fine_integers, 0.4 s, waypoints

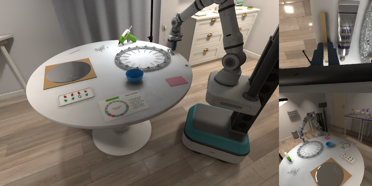R 505 -218 19, 0 0 -100, 70 71 0, 9. Base. Camera 260 1097 557, 32 -72 -62, -92 -39 -2
50469,-21813,1882,-11929,-29041,-69,895,0,0,0

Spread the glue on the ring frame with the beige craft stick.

50510,-21936,1260,-11956,-29107,88,2395,-25,0,0
